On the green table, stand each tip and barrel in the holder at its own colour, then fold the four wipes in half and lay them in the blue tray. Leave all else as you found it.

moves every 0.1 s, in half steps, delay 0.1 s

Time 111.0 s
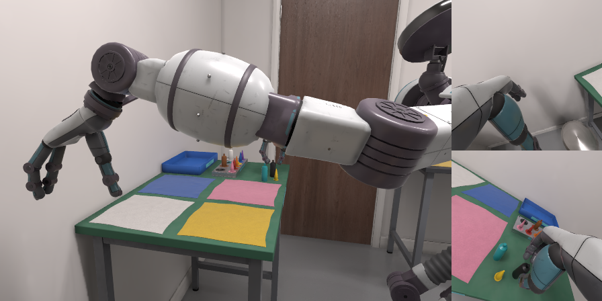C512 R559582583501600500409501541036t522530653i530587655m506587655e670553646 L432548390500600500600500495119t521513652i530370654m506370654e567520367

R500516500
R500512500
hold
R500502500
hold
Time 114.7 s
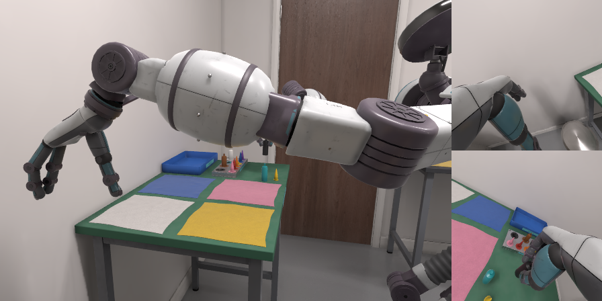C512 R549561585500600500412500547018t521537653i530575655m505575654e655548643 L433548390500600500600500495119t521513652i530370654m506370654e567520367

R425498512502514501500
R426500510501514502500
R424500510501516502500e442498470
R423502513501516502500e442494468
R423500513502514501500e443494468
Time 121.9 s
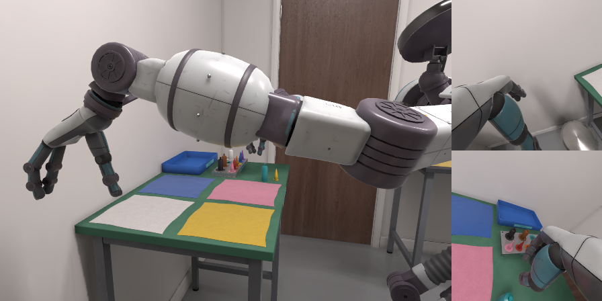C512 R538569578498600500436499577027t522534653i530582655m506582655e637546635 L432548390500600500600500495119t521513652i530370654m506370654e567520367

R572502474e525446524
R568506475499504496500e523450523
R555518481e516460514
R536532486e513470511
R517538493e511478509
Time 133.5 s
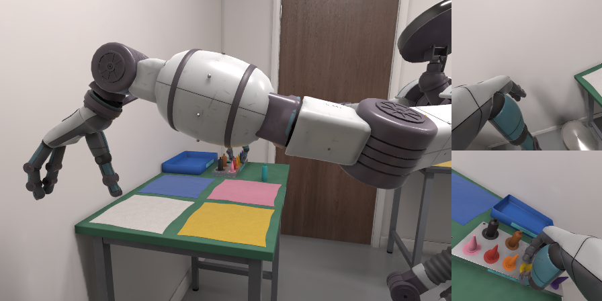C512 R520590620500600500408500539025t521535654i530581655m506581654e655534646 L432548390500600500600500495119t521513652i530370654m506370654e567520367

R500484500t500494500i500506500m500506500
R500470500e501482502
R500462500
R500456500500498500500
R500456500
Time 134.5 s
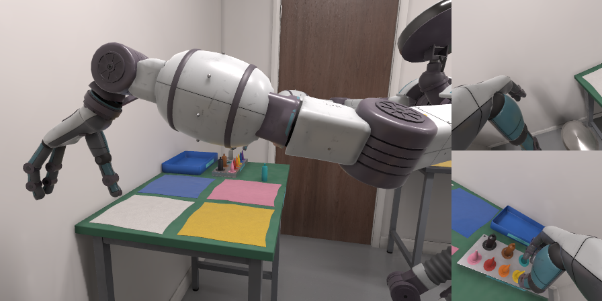C512 R522572617500600500407500536037t521529654i530587655m506587654e655527646 L432548390500600500600500495119t521513652i530370654m506370654e567520367

R535492437500486500500e516492506
R537500430500484500500e516494506
R536500428498484501500e514498505
R537502430498484499500e509498504
R537500432499484498500
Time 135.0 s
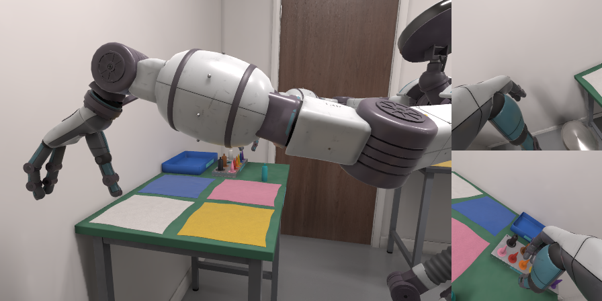C512 R531570599499600500403499523037t521529654i530587655m506587654e659526648 L433548390500600500600500495119t521513652i530370654m506370654e567520367

R539500429499484498500
R539500429499484498500
R539500429499484498500
R537500430498484499500
R533500433498484501500
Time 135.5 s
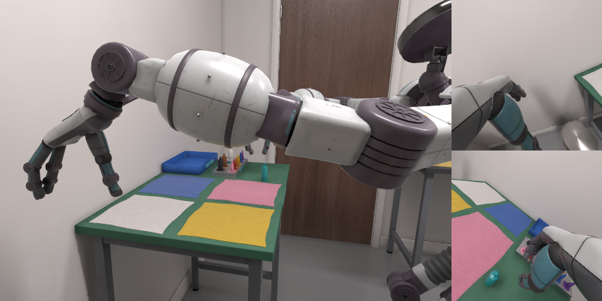C512 R541570580500600500400500508037t521529654i530587655m506587654e660527648 L433548390500600500600500495119t521513652i530370654m506370654e567520367

R530502442500486500500
R523508456499490498500e496498499
R515516471498494499500
R506520484
R503520495
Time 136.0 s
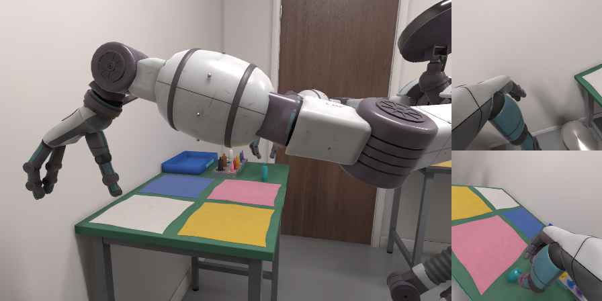C512 R548572568499600500400499499037t521529654i530587655m506587654e659527648 L433548390500600500600500495119t521513652i530370654m506370654e567520367

R500512500
hold
hold
hold
R500504500
R500510500502500499500
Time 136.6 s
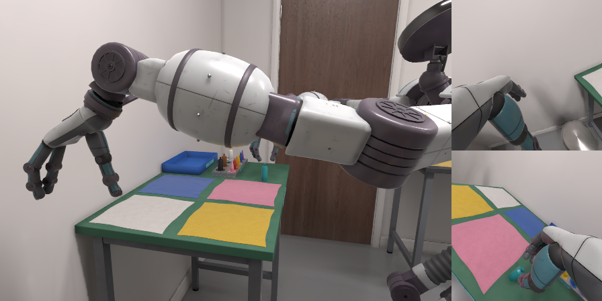C512 R548574567500600499400500499037t521529654i530587655m506587654e659528648 L433548390500600500600500495119t521513652i530370654m506370654e567520367

R500516500
R499520498
R499524498
R499526498
R500524500
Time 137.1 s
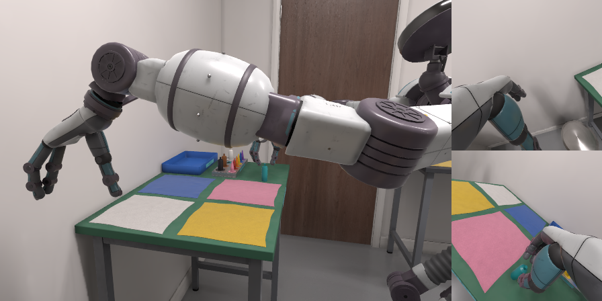C512 R548579567500600500400500499037t521529654i530587655m506587654e658530647 L433548390500600500600500495119t521513652i530370654m506370654e567520367

R500522500
R500520500
R500520500
R500516500
R500512500
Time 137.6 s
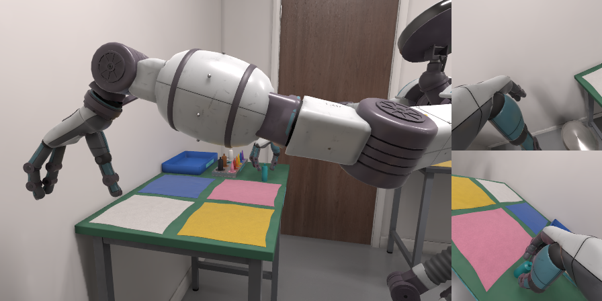C512 R548585567500600500400500499037t521529654i530587655m506587654e659533647 L433548390500600500600500495119t521513652i530370654m506370654e567520367

hold
R500502500
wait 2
Rt500507500i500496500m500497500
Rt500508500i500495500m500495500
Rt500508500i500494500
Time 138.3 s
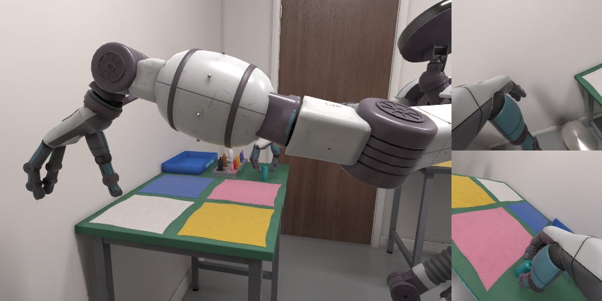C512 R548586567500600500400500499032t521532654i530585655m506585654e659534647 L432548390500600500600500495119t521513652i530370654m506370654e567520367

Rt500506500i500494500m500495500
Rt500505500i500494500m500495500
Rt500505500i500494500m500495500
Rt500500499i500500499m500495500
Rm500498500
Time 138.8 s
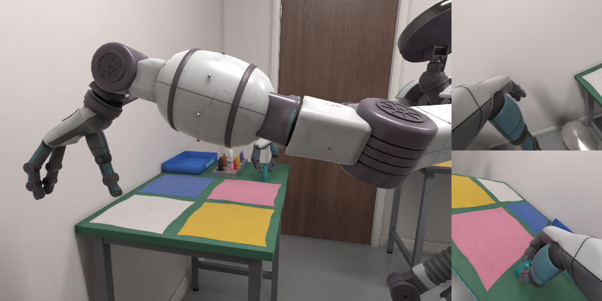C512 R548586567500600500400500499019t521539654i530579655m506578655e659534647 L433548390500600500600500495119t521513652i530370654m506370654e567520367

Rt501507498i500495498m500500499
Rt501511498i500493499m500500499
Rt501510498
Rm500498499
hold
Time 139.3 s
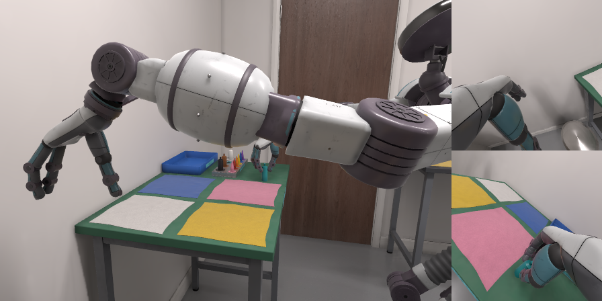C512 R548586567500600500400500499018t521540653i531578655m506578654e659534647 L433548390500600500600500495119t521513652i530370654m506370654e567520367

hold
R500494500i499493498e498490501
R500484500
R500472500
R500464500
R500458500t501509498
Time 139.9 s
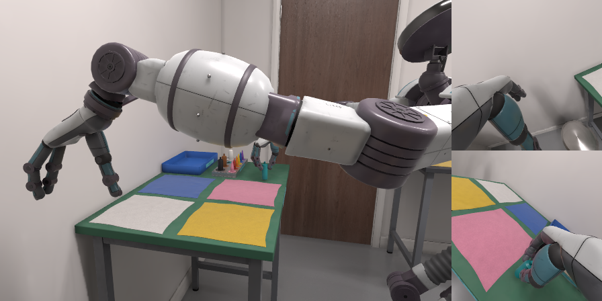C512 R548583567500600500400500499018t521540653i530578655m506578654e659532647 L432548390500600500600500495119t521513652i530370654m506370654e567520367

R500456500
R500454500i500492498m500497499
R500456500
R498456499e494478500
R498456501t501510497
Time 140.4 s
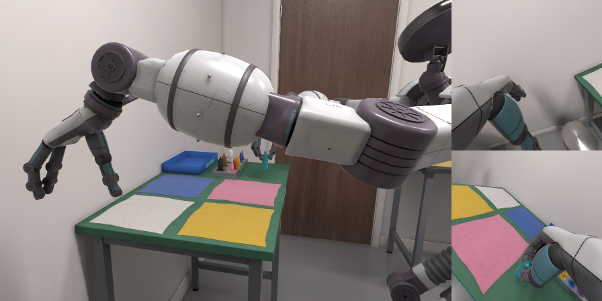C512 R548572567500600500400500499017t521540654i530578655m506577654e658528647 L432548390500600500600500495119t521513652i530370654m506370654e567520367

R491456513
R482460526499498498500
R470476543499496498500i499492498
R462492558500494500500
R457498564500494500500
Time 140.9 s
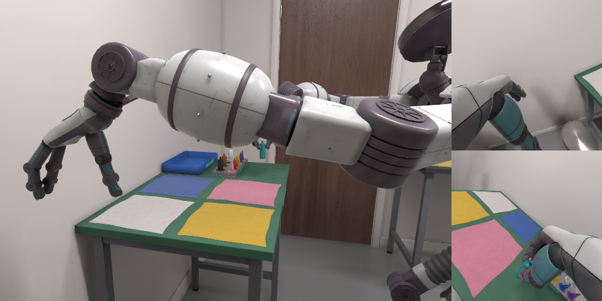C512 R544561572501600500400501497017t521540653i530578655m506577654e657524647 L433548390500600500600500495119t521513652i530370654m506370654e567520367

R456500566500494500500e502494501
R455500564501496502500
R457498564501496502500
R457500564501494502500
R458500565501494502500
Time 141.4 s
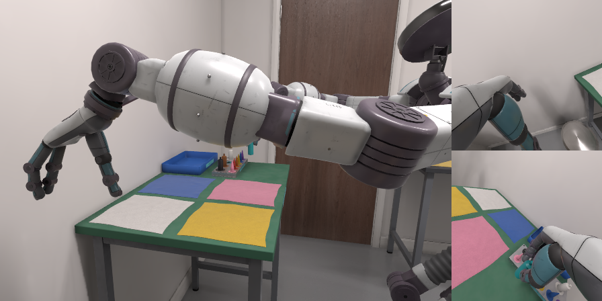C512 R533561588501600500400501493017t521540653i530578655m506577654e657524647 L432548390500600500600500495119t521513652i530370654m506370654e567520367

R458500565
R457500564500496500500
R457500564501494502500e484500494
R455500564501494502500e481498493
R457498564501496502500e475500490
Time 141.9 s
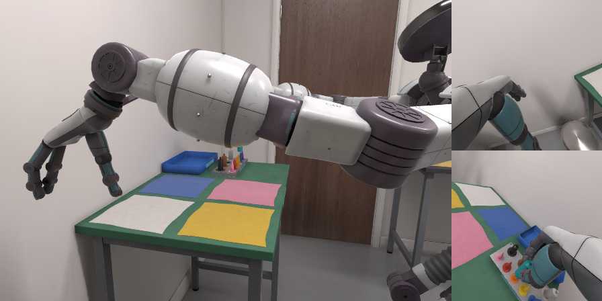C512 R521561607501600500401501487017t521540653i530578655m506577654e653525646 L432548390500600500600500495119t521513652i530370654m506370654e567520367

R457500564501496502500e470498489
R459502561501494502500
R461506556
R472520543502498499500
R484532525
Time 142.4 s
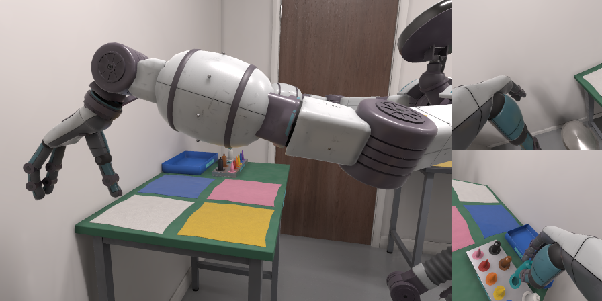C512 R509562624501600499402501482017t521540653i530578655m506577654e646525643 L432548390500600500600500495119t521513652i530370654m506370654e567520367

R492536510
R499534502501500502500
R500532500
R500532500
R500532500
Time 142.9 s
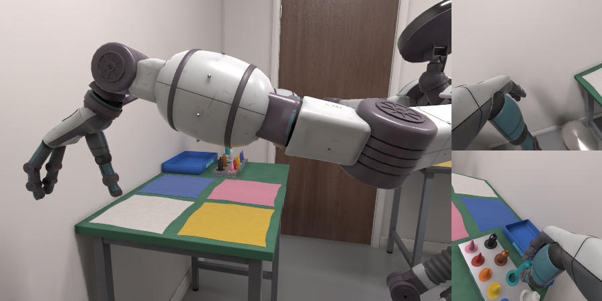C512 R507571627501600500402501481017t521540653i530578655m506577654e644529642 L433548390500600500600500495119t521513652i530370654m506370654e567520367

R502534499
R500526500e504504501
R500518500
R500508500
hold
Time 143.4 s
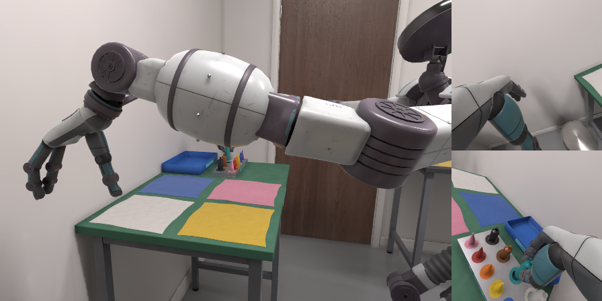C512 R507578627501600500402501481017t521540653i530578655m506577654e645531642 L432548390500600500600500495119t521513652i530370654m506370654e567520367

R500500500
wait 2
R500502500
R500506500501500502500
R500510500
R502512501
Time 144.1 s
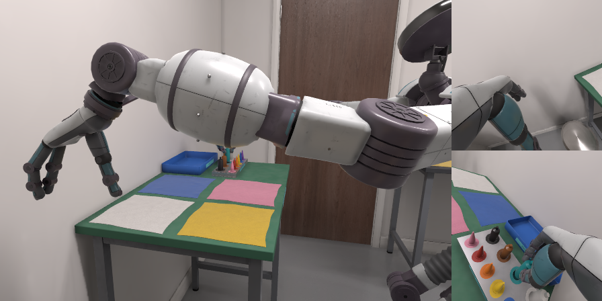C512 R507580627500600500402500481017t521540653i530578655m506577654e645531642 L432548390500600500600500495119t521513652i530370654m506370654e567520367

R502512499
R500512500
R500510500
R500510500
R500512500
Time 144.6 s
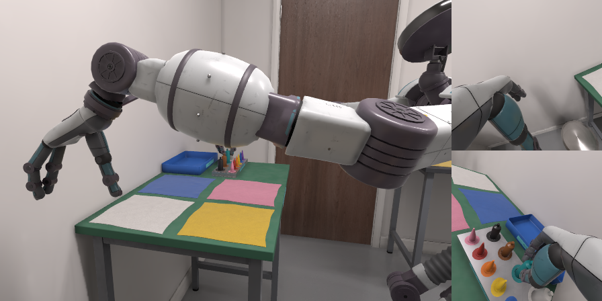C512 R507583627500600500402500481017t521540653i530578655m506577654e646533642 L432548390500600500600500495119t521513652i530370654m506370654e567520367

R500512500
R500510500
R500508500
hold
R500502500
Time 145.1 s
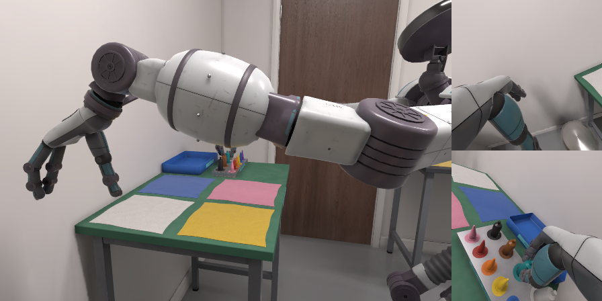C512 R507585627500600500402500481017t521540653i530578655m506577654e646534642 L432548390500600500600500495119t521513652i530370654m506370654e567520367

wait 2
Rt500505499i500496499m500499500
Rt501500500i500499500m500499500
Rt500499500i500501500m500501500
Ri500501500
Rt500499500i500501500m500502500
Ri500502500m500502500
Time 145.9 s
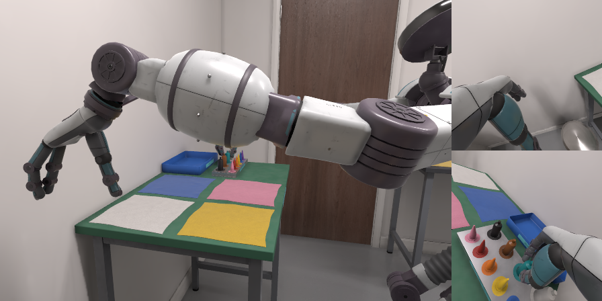C512 R507585627500600500402500481020t521538654i530579655m506578654e646534642 L433548390500600500600500495119t521513652i530370654m506370654e567520367

Rt500495500i500506500m500505500
Rt500494499m500506500
Ri500503499m500504500
Rt501498500
Rm500499500
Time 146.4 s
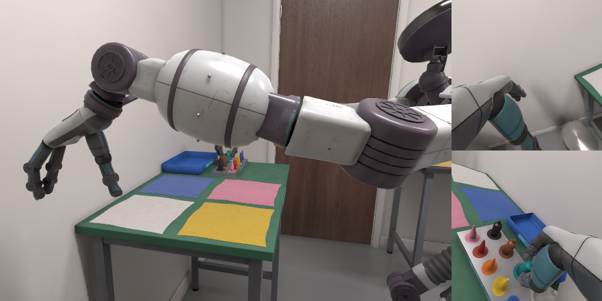C512 R507586627500600500402500481032t521532653i530584654m506584654e646534642 L433548390500600500600500495119t521513652i530370654m506370654e567520367

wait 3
R500496500t500499500m500502501 L502502508t500497501i500503501m500503500
R500490500 L507502517500502500500t500494501i500507501m500507500
R500482500i500501500m500501500 L509504526t500490501i500510501m500510500
R500474500 L512506536500502500500t500489500i500510500m500511500
R500468500 L518508549500504500500t500489500i500509500m500511500
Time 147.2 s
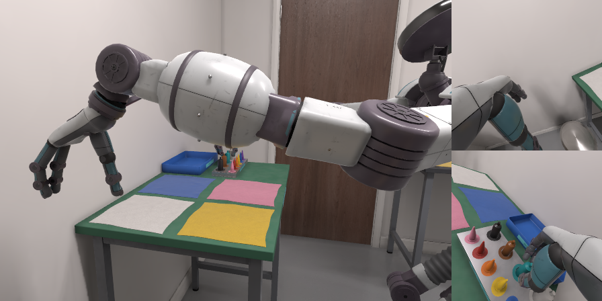C512 R507584627500600500402500481033t521531653i530584654m506585655e646533642 L434549393500600500600500494109t522507653i530378655m506376654e567521366

R500466500e496482501 L521510561500506500500t500490500i500510500m500511500
R500464500e496480501 L524510572500506500500t500490500i500510500m500511500
R500464500 L527512582502508499500t500489500i500510500m500511500
R500466500 L529512583501508498500t500489500i500510500m500511500
R499466498 L527512584499508498500t500489500i500511500m500511500
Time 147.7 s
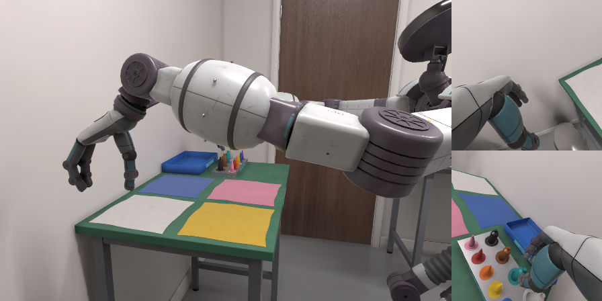C512 R507574627500600500402500481033t521531653i530585654m506585654e645530642 L439551410500600500599500489077t522491653i530394655m506394654e568524365

R496468485498502499500 L527510584500506500500t500498500i500501500m500501500
R490472470499504498500 L527512584502506499500t500490499i500507499m500503499
R486482456500506500500 L527512584502508499500t500501500i500502500m500502500
R483494445500506500500e483492492 L527514584500508500500t500498500i500504500m500504500
R482502443500506500500 L529514583500508500500t500495500i500504500m500502500
